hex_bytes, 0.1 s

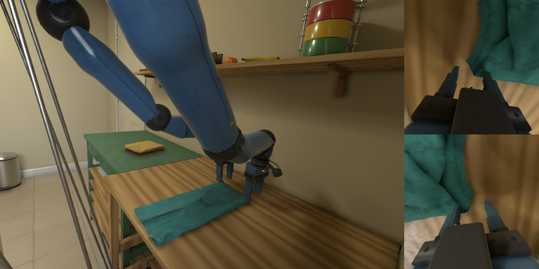R 232 365 690, -5 100 6, 78 0 63, 56. L 133 364 811, 4 100 -6, -77 -1 -63, 56. Base. Camera 397, 2 21 98, 100 -8 0

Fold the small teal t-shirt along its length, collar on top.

7FE8038328008008006877FD7FF836800800800689800800800
